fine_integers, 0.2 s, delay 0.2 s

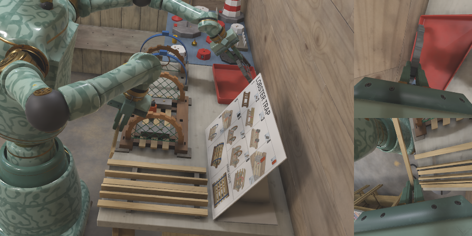R 379 -279 207, -31 0 -95, 95 0 -31, 7. L 788 325 139, 70 4 -71, -71 -3 -70, 13. Base. Camera 506 -1212 956, 3 80 -60, 100 3 9
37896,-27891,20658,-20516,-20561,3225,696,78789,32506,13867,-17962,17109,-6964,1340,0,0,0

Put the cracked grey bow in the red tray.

37874,-27911,20656,-20518,-20564,3208,0,79036,32418,12804,-17964,17100,-7013,28,-2,1,0
